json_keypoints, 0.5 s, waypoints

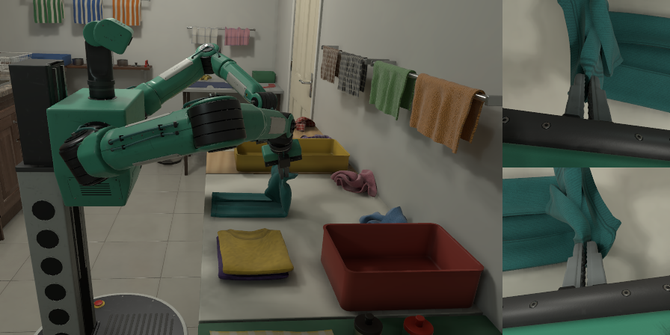R 598 -51 143, 20 43 -88, 98 0 22, 4. L 596 77 142, 21 -43 -88, -97 -1 -22, 6. Base. Camera 373 -1257 610, 9 93 -34, 100 -9 3
{"right": {"points": [574.9, -102.8, 248.9, 586.7, -50.7, 140.8, 610.0, -50.6, 146.0]}, "left": {"points": [570.8, 128.8, 248.1, 583.0, 77.4, 139.6, 608.2, 77.6, 145.4]}, "base": [0.0, 0.0, 0.000]}

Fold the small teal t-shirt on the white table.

{"right": {"points": [548.7, -101.3, 250.5, 563.1, -49.7, 142.4, 586.3, -49.7, 148.2]}, "left": {"points": [545.6, 129.1, 250.4, 560.4, 78.1, 142.0, 584.1, 78.3, 148.0]}, "base": [0.0, -0.1, 0.000]}
